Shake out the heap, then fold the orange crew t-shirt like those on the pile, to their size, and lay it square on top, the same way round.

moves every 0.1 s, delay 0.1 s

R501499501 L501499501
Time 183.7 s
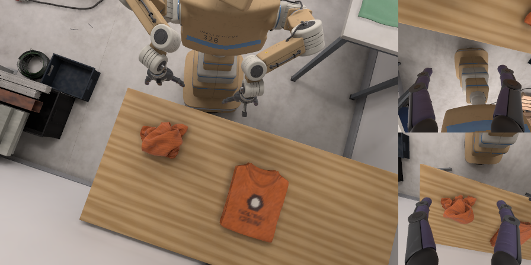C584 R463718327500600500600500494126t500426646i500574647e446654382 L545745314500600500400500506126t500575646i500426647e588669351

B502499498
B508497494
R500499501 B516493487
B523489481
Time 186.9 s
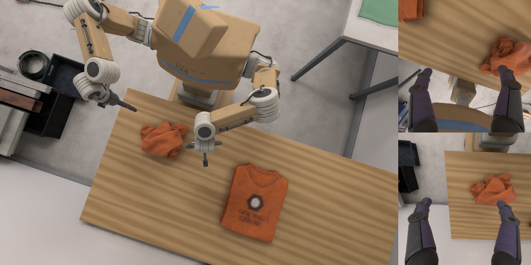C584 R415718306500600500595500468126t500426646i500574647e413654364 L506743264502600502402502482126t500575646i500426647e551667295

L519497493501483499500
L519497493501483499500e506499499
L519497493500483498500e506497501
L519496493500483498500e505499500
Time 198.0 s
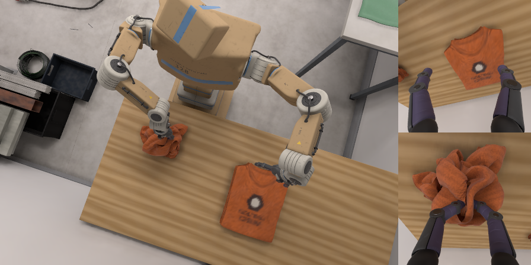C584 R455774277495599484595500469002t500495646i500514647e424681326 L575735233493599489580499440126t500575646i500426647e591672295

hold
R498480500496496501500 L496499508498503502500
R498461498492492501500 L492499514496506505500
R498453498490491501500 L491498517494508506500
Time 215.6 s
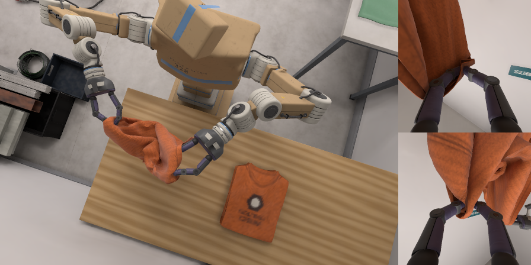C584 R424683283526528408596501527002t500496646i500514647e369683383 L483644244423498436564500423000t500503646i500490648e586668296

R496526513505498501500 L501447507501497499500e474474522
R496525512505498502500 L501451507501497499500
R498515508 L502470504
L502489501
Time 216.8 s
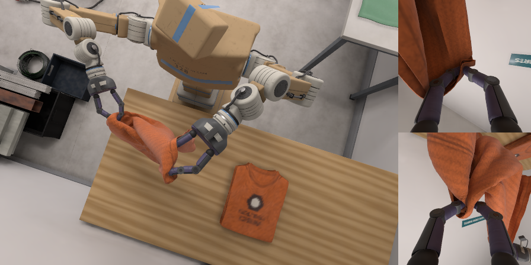C584 R422691287528534410596500529002t500496646i500514648e367688385 L483624246425500433567500425000t500503646i500490648e576658304

R502481501e497489491 L502481502e496487492
R502476501e499486490 L502477501e494484494
R501472501e500483490 L502472501e491481497
R501475501e500483492 L502474501e493481497
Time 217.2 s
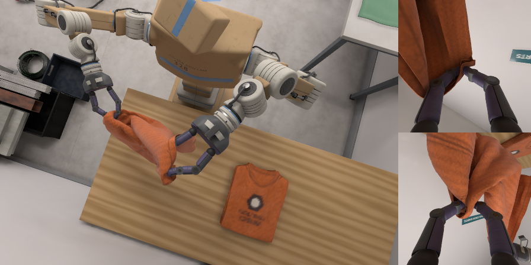C584 R422682287528534410596500530002t500496646i500514648e366681382 L483614247425500433567500425000t500503646i500490648e574651302

R502476501e500483494 L501477502e495481497
R502478501e499483495 L501479501e497482496
R501477501e500483495 L502477501e497481497
R501476501e500482494 L502476501e496480498
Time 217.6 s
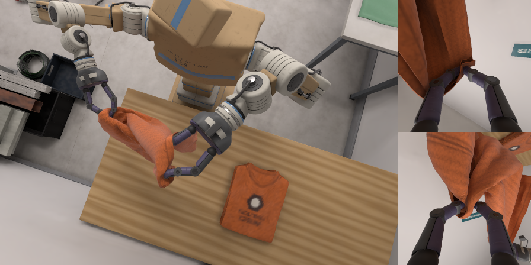C584 R422673287528534410596500530002t500496646i500514648e366674380 L483605247425500433567500425000t500503646i500490648e572643301

R502478501e500483495 L502479501e497482497
R502480501e500484496 L502480501e498483497
R502479501e500484495 L502479501e497482497
R502478501e500483495 L502478501e497481497
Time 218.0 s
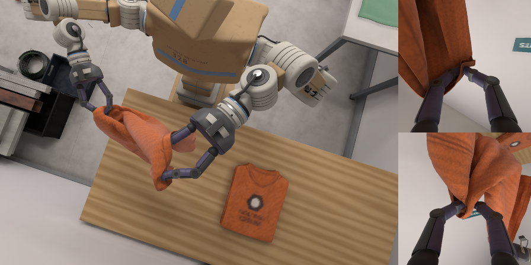C584 R422664287528534410596500530002t500496646i500514648e366666378 L483596247425500433567500425000t500503646i500490648e571635301

R501478501e500483495 L502478501e497481497
R502478501e500482495 L502478501e497481497
R502479501e500483495 L502479501e497482497
R502479501e500484495 L502479501e497482498
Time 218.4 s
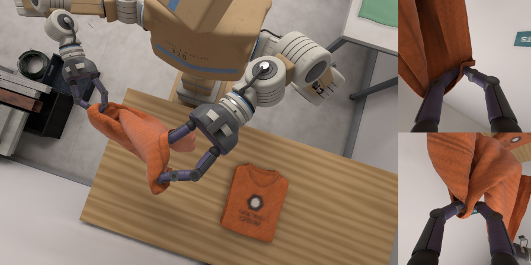C584 R422655287528534410596500529002t500496646i500514648e366658376 L483587246425500433567500425000t500503646i500490648e571627300

R502478501e500484494 L501479501e497482498
R502479501e500484494 L501479501e497482497
R501479501e500484494 L502479501e496483496
R501481501e500486493 L502482501e497485495
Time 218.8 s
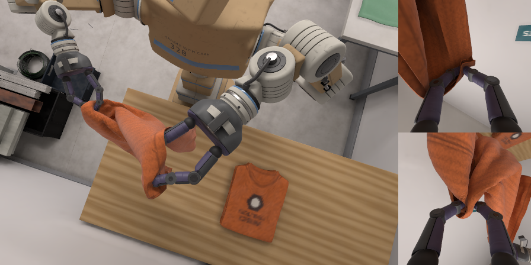C584 R422647287528534410596500530002t500496646i500514647e366651374 L483579246425500433567500425000t500503646i500490648e570619299

R501485501e499489494 L502486501e499487493
R502491501e499495494 L502492501e499493493
Re500500494 Le498499496
hold
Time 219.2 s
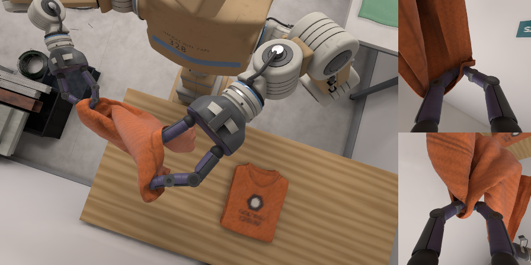C584 R422643287528534410596500529002t500496646i500514647e366648372 L482576246425500433567500425000t500503646i500490648e570615297

hold
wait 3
L502498501
hold
hold
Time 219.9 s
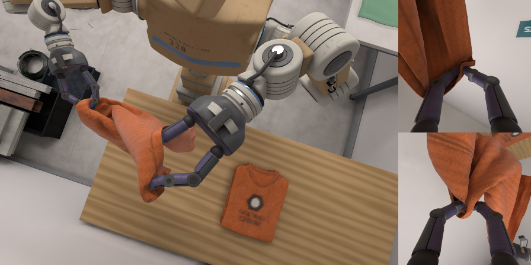C584 R422643287528534410596500529002t500496646i500514647e366648372 L482575246425500433567500425000t500503646i500490648e569615297

R502499501t500524484i500460475
Rt500494499i500490495
Rt500459503i500531502
Rt500445500i500547499
Rt500449496i500549498
Rt500476496i500527497
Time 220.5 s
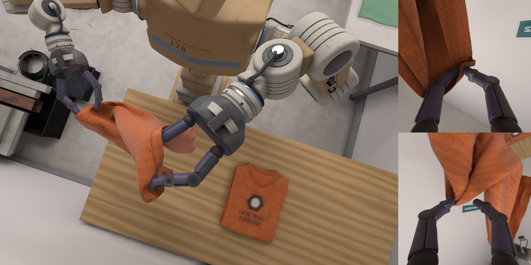C584 R422643287528534410596500530077t500451649i500545649e366649372 L482575246425500433567500425000t500503646i500490648e569615297

Rt500494498i500509498
Rt500502501
hold
hold
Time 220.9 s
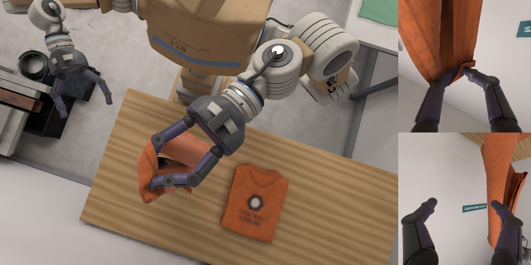C584 R422643287528534410596500530106t500438646i500561646e366649372 L482575246425500433567500425000t500503646i500490648e569615297

hold
hold
hold
hold
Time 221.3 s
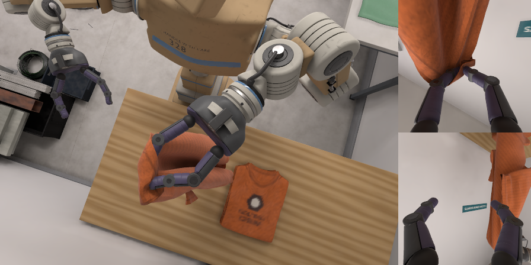C584 R422643287528534410596500530105t500438646i500561646e366649372 L483575246425500433567500425000t500503646i500490648e570615297

hold
hold
R499502509502498501500
R493508522506493503500e494502525
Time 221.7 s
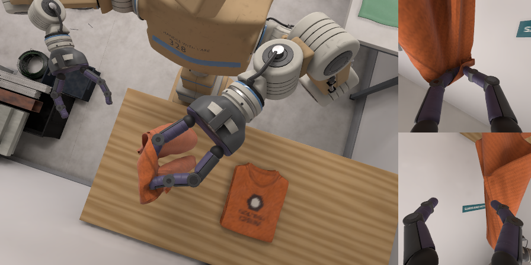C584 R422643287528535410595500530105t500438646i500561646e366649373 L482575246425500433567500425000t500503646i500490648e569615297

R489512531509489504500e492504536
R487514535511488505500e494504533
R491522528509488504500
R497535515506489502500
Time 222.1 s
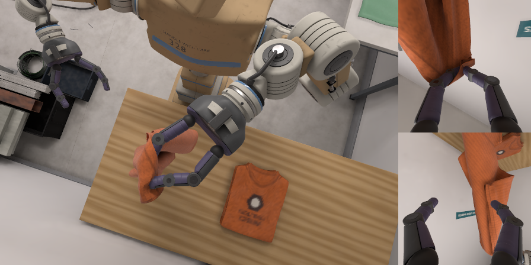C584 R417650300538547420590501544106t500438646i500561646e363652387 L482575247425500433567500425000t500503646i500490648e570615297

R501545505503490502500
R502547502502490502500
R502549503502490501500
R501549504502490501500
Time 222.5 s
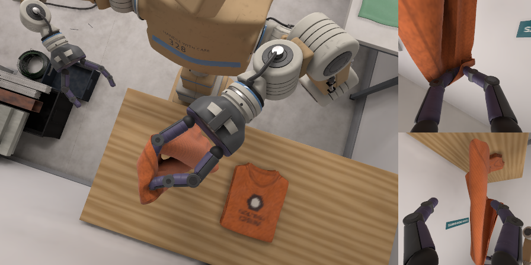C584 R417669303548552429582501557106t500438646i500561646e361662395 L482576246425500433567500425000t500503646i500490648e569615297

R501547504501490501500
R502547504501490501500
R502536503501492501500
R501518502
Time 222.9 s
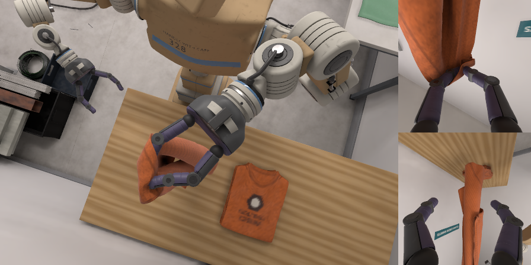C584 R417690304557554438573501568106t500438646i500561646e361667399 L482575246425500433567500425000t500503646i500490648e570615297

hold
hold
hold
hold
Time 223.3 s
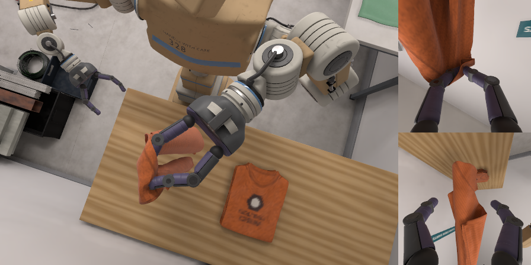C584 R417693304558554439572501570106t500438646i500561646e361667400 L482575246425500433567500425000t500503646i500490648e570615297

R502498500
R503497500
R503497500
hold
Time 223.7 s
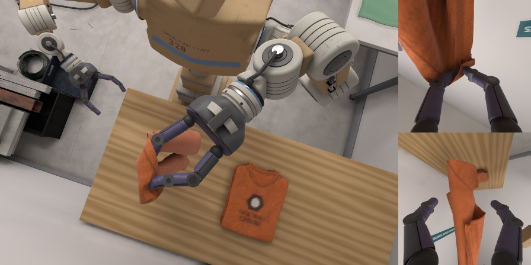C584 R417692304558554439572501569106t500438646i500561646e361667399 L482575246425500433567500425000t500503646i500490648e569615297

hold
hold
hold
hold
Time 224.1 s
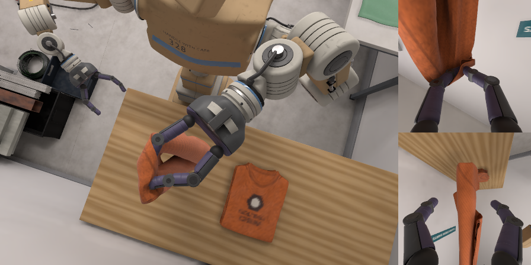C584 R418692304558554439572501569106t500438646i500561646e361667399 L482575246425500433567500425000t500503646i500490648e570615297

hold
hold
hold
hold
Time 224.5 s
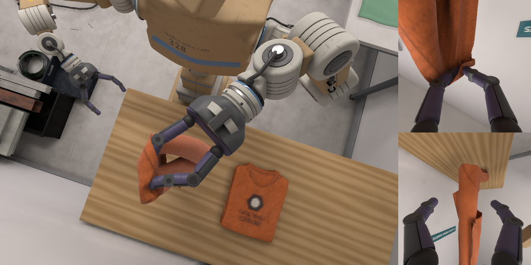C584 R418692304558554439572501569106t500438646i500561646e361667399 L482575246425500433567500425000t500503646i500490648e569615297

hold
hold
hold
hold
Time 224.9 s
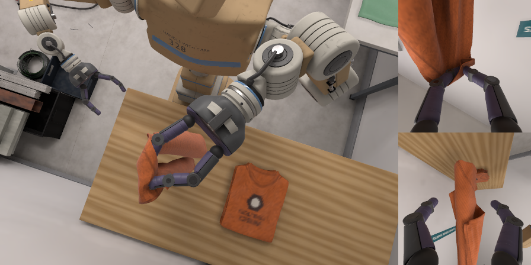C584 R418692304558554439572501569106t500438646i500561646e361667399 L482575246425500433567500425000t500503646i500490648e569615297

hold
hold
hold
hold
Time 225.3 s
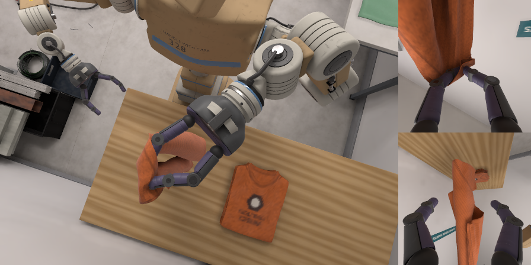C584 R418692304558554439572501569106t500438646i500561646e361667399 L482575246425500433567500425000t500503646i500490648e569615297

hold
hold
hold
hold
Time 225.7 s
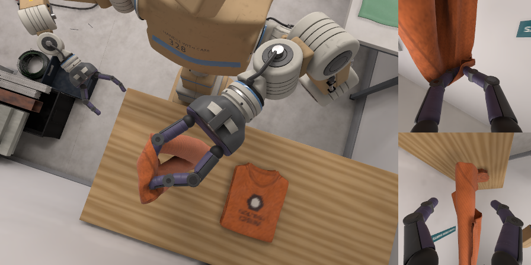C584 R418692304558554439572501569106t500438646i500561646e361667399 L482575246425500433567500425000t500503646i500490648e569615297

hold
hold
hold
hold
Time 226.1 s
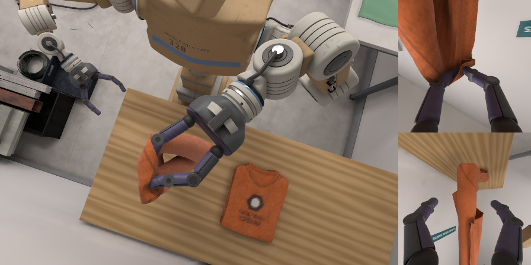C584 R418692304558554439572501569106t500438646i500561646e361667399 L482575246425500433567500425000t500503646i500490648e569615297

hold
hold
hold
hold
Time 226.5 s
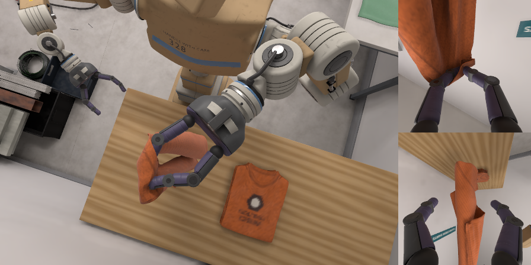C584 R418692304558554439572501569106t500438646i500561646e361667399 L482575246425500433567500425000t500503646i500490648e569615297

hold
hold
hold
hold
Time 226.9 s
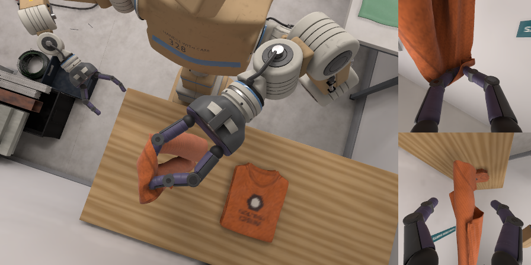C584 R418692304558554439572501569106t500438646i500561646e361667399 L482575246425500433567500425000t500503646i500490648e569615297

hold
hold
hold
hold
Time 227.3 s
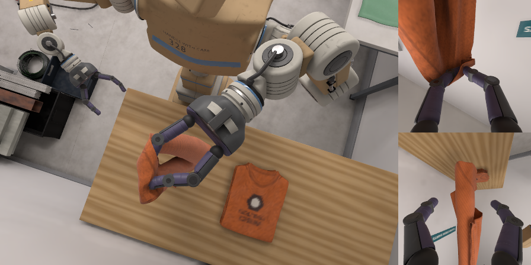C584 R418692304558554439572501569106t500438646i500561646e361667399 L482575246425500433567500425000t500503646i500490648e569615297

hold
hold
hold
hold
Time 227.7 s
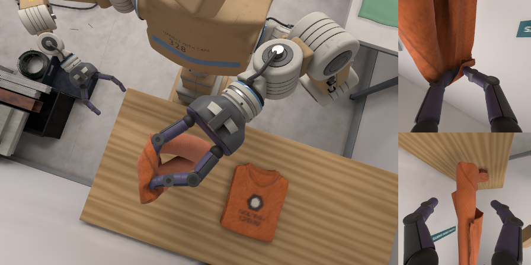C584 R418692304558554439572501569106t500438646i500561646e361667399 L482575246425500433567500425000t500503646i500490648e569615297

hold
hold
hold
hold
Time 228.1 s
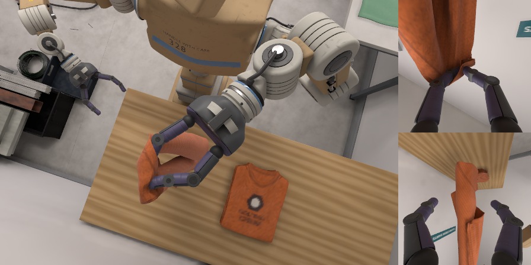C584 R418692304558554439572501569106t500438646i500561646e361667399 L482575246425500433567500425000t500503646i500490648e569615297

hold
hold
hold
hold
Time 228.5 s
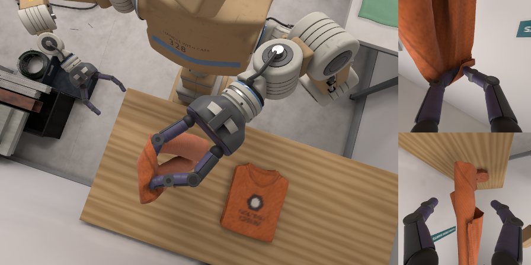C584 R418692304558554439572501569106t500438646i500561646e361667399 L482575246425500433567500425000t500503646i500490648e569615297

hold
hold
hold
hold
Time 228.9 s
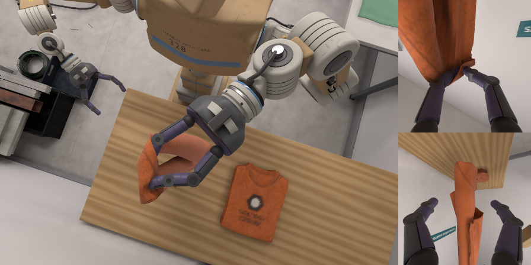C584 R418692304558554439572501569106t500438646i500561646e361667399 L482575246425500433567500425000t500503646i500490648e569615297

hold
hold
hold
hold
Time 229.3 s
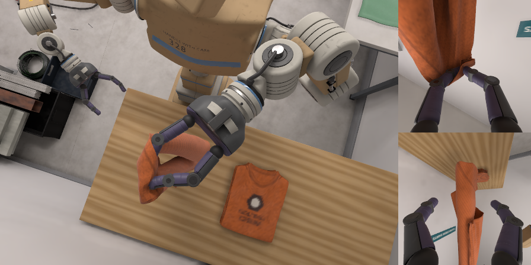C584 R418692304558554439572501569106t500438646i500561646e361667399 L482575246425500433567500425000t500503646i500490648e569615297

hold
hold
hold
hold
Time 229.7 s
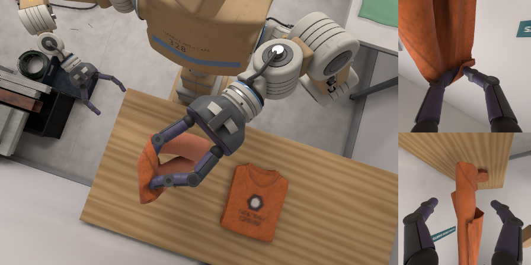C584 R418692304558554439572501569106t500438646i500561646e361667399 L482575246425500433567500425000t500503646i500490648e569615297

hold
hold
hold
hold
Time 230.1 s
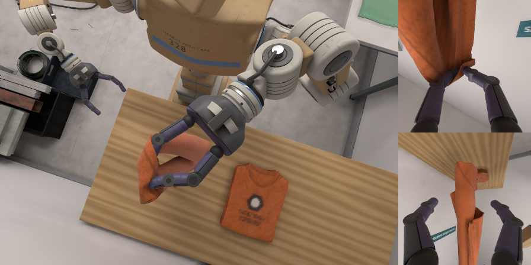C584 R418692304558554439572501569106t500438646i500561646e361667399 L482575246425500433567500425000t500503646i500490648e569615297

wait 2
R503497499500499499500t500501500i500498500
R511489492497496495500t500512500i500487500
R520480484493494491500
R523475480491492489500i500488500
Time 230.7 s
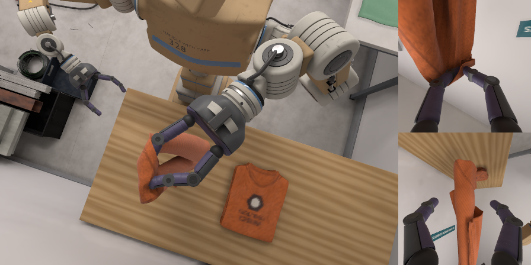C584 R420690301563549440569499572092t500445646i500554646e361668395 L482575246425500433567500425000t500503646i500490648e570615297

R524474480491492488500t500505499i500488500
R524474480491492488500t500504500i500489500
R525475481491492488500t500505500i500495500
R524475481491492488500t500507500i500496500
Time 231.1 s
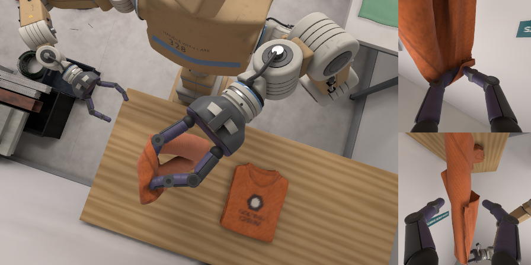C584 R430679292577530444560498580070t500453646i500540646e361670385 L482575246426500433567500426000t500503646i500490648e569615297

R524475480491492488500t500504500i500499500
R524474479491492488500t500505500i500486499
R523477481491493488500t500504500i500499500
R515485489494496492500t500509499i500489498
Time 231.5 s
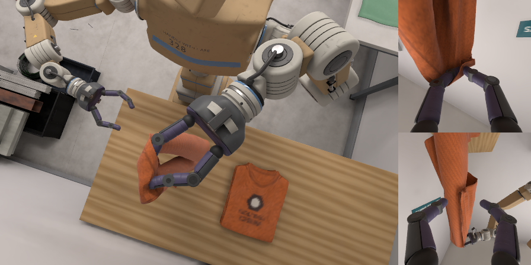C584 R440668283587509451549499587057t500459646i500533646e363675371 L482575246426500433567500426000t500503646i500490648e569615297

Rt500502500i500505501
hold
R501499502500500500500i500507501
hold
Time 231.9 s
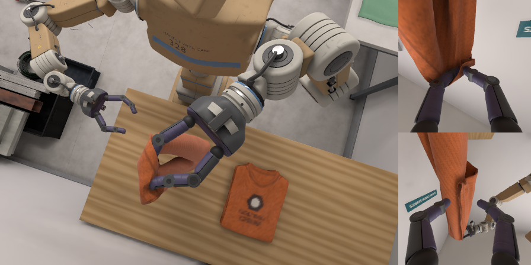C584 R443665282588503453547500588056t500463646i500536647e364676370 L482575246425500433567500425000t500503646i500490648e570615297

Rt500499500
hold
hold
hold
